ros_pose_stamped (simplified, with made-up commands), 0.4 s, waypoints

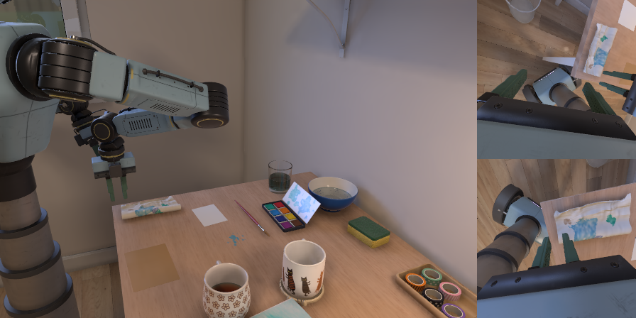R 239 -92 67, 0 -1 -100, 74 -67 0, 24. L 344 55 105, 1 -41 -91, -65 -70 31, 110. Camera -465 -789 577, 84 37 -39, 41 -91 0
right_pose: {position: {x: 0.2393, y: -0.0917, z: 0.0672}, orientation: {x: 0.915, y: 0.404, z: -0.001, w: 0.003}}
right_gripper: {position: 0.0240}
left_pose: {position: {x: 0.3440, y: 0.0552, z: 0.1052}, orientation: {x: 0.918, y: -0.335, z: 0.078, w: 0.196}}
left_gripper: {position: 0.1100}

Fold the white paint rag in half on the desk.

right_pose: {position: {x: 0.2979, y: -0.1240, z: 0.0633}, orientation: {x: 0.974, y: 0.223, z: -0.029, w: 0.004}}
left_pose: {position: {x: 0.3440, y: 0.0550, z: 0.1052}, orientation: {x: 0.918, y: -0.335, z: 0.078, w: 0.197}}
